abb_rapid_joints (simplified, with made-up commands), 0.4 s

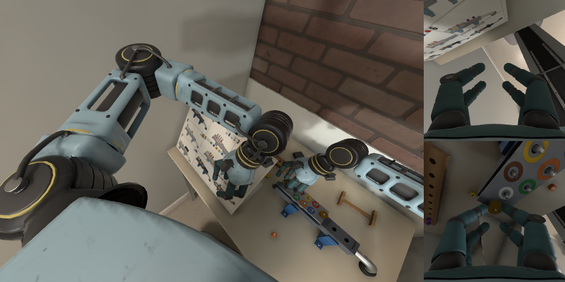R joints 77 41 -94 100 94 -67 -144, 438 -81 972, -11 32 -94, -94 -33 0, 21, tips 18 -17 131, 19 20 131, -19 17 131, -19 -17 131. L joints 97 28 -96 124 -72 97 -40, 273 89 1082, -23 25 -94, -72 -69 -1, 30, tips 18 23 131, 19 -23 131, -19 -23 131, -19 23 131. Torso joints 805. Base. Camera 118 37 1497, 52 31 -80, 50 -86 0
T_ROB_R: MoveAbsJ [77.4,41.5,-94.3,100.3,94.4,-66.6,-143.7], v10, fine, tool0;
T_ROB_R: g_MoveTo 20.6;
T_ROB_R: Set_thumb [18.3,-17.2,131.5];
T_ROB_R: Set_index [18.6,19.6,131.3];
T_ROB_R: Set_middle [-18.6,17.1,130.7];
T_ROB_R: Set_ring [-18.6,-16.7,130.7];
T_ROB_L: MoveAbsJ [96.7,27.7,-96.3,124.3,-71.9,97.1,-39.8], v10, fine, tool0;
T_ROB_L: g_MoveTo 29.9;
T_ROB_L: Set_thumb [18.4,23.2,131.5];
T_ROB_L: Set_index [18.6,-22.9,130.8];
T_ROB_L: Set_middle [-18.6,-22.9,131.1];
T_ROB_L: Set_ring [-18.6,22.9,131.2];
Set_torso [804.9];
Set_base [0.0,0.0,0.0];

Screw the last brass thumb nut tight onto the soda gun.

T_ROB_R: MoveAbsJ [78.6,45.1,-96.9,108.1,83.4,-59.2,-107.6], v80, fine, tool0;
T_ROB_R: g_MoveTo 1.6;
T_ROB_R: Set_thumb [18.3,-5.8,126.9];
T_ROB_R: Set_index [18.6,1.4,124.3];
T_ROB_R: Set_middle [-18.6,3.7,124.7];
T_ROB_R: Set_ring [-18.6,-2.3,124.7];
T_ROB_L: MoveAbsJ [96.8,27.7,-96.3,124.3,-71.9,97.2,-39.8], v10, fine, tool0;
T_ROB_L: g_MoveTo 29.7;
T_ROB_L: Set_thumb [18.4,23.1,131.5];
T_ROB_L: Set_index [18.6,-23.0,130.8];
T_ROB_L: Set_middle [-18.6,-22.1,130.3];
T_ROB_L: Set_ring [-18.6,22.8,131.2];
